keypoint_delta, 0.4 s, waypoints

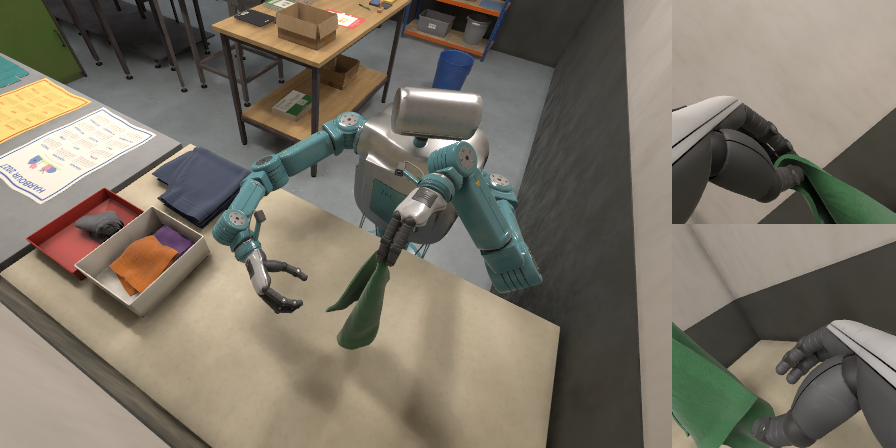R -36 671 326, 92 37 -12, -13 -1 -99, 51, tips 15 14 124, 21 80 126, 4 80 125. L 123 462 293, -35 76 -54, 42 65 64, 0, tips 18 -42 123, 21 -57 125, 4 -52 123. Base. Camera 1684, 6 79 61, 100 -7 0

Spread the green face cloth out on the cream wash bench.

R520499471496501522506502512t500500500i500500500m500499500 L500500500t500484493i499512496m500500499 B500500500
